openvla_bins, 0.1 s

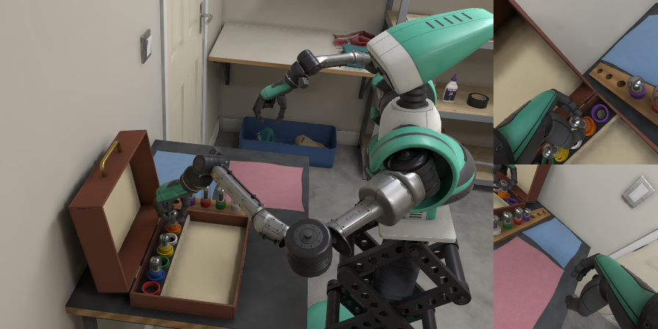R 75 -147 1657, -6 84 53, -100 -7 1, 36, tips 15 21 124, 24 72 125, 6 72 125, -10 40 66, -22 39 60. L -198 136 1368, -6 84 53, 96 21 -21, 22, tips 15 -27 124, 24 -64 125, 6 -64 126, -10 -43 56, -22 -42 51. Base. Camera 931, 6 -84 -53

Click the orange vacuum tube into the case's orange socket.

128 128 128 128 128 128 97 128 128 128 128 128 128 128 128 128 128 128 128 128 128 128 128 128 128 128 128 128 64 128 129 128 128 127 128 128 127 129 128 128 128 128 128 128 128 128 128
